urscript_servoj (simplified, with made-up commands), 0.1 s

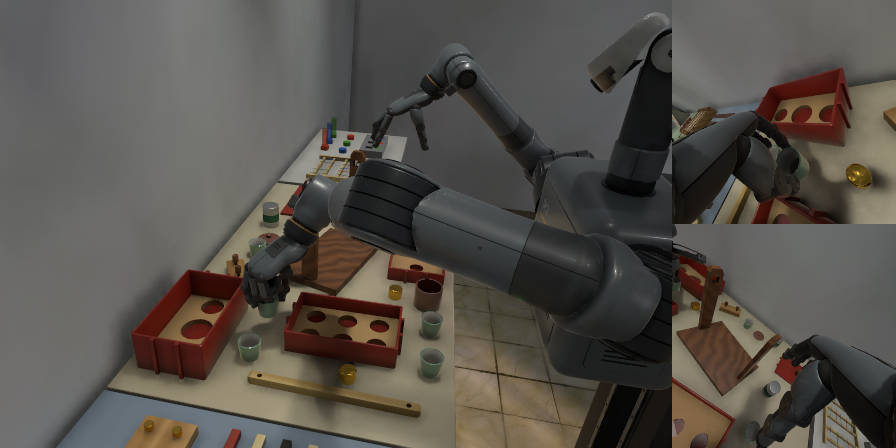R joints -19 68 57 130 84 -97 18, 389 -466 268, 0 0 -100, 100 0 0, 96, tips 17 -13 122, 29 106 124, 6 107 125, -18 107 121. L joints 107 26 -105 94 79 -84 135, 592 -28 78, 0 0 -100, -71 -71 0, 22, tips 16 -19 123, 26 -70 125, 6 -44 66, -13 -41 58. Torso joints 522. Base. Camera 346 695 636, 15 -88 -46, -98 -18 4
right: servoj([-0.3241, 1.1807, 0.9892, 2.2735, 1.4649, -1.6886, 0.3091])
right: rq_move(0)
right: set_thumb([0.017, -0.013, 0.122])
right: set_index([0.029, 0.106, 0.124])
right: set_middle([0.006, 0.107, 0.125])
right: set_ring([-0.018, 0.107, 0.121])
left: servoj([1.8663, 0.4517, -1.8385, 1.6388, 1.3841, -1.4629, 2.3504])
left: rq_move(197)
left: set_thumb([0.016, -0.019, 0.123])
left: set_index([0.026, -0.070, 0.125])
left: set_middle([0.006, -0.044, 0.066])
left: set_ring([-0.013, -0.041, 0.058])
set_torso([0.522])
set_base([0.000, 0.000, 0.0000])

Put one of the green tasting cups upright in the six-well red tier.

left: servoj([1.9158, 0.5047, -1.8053, 1.7997, 1.3861, -1.4870, 2.3865])
left: rq_move(237)
left: set_thumb([0.018, -0.029, 0.122])
left: set_index([0.025, -0.060, 0.123])
left: set_middle([0.006, -0.045, 0.064])
left: set_ring([-0.013, -0.041, 0.057])
